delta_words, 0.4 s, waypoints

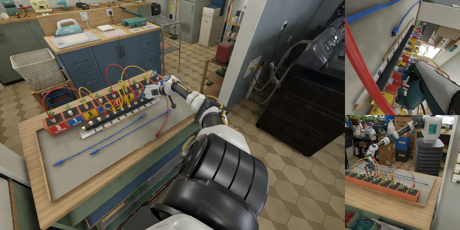R -151 560 741, -44 44 78, -87 1 -49, 12, tips 17 28 108, 18 66 107, 7 44 74, -10 40 65, -21 39 59. Base. Head -62 45. Camera 644, 1 72 70, 100 -1 0

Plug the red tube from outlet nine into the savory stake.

R right 34 up 16 near 47 tipaway 0 close 1t500501499i500500500m500500500r500500501l500500500 B500500500 E500500
